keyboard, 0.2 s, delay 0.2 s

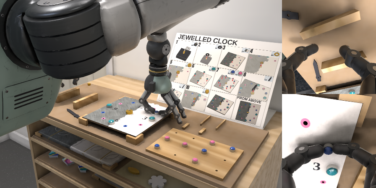R 52 428 902, -1 100 1, 91 1 -42, 12, tips 0 -17 128, 23 89 139, 0 13 130, -23 88 140. L -297 373 1095, 0 100 0, 88 0 48, 33, tips 0 26 145, 23 -101 131, 0 -25 147, -23 -102 129. Base. Camera 465, 0 36 93, 100 1 0

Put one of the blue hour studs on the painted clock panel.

R> r1 z4 thumb 0 -1 0 middle 0 1 0 L> x1
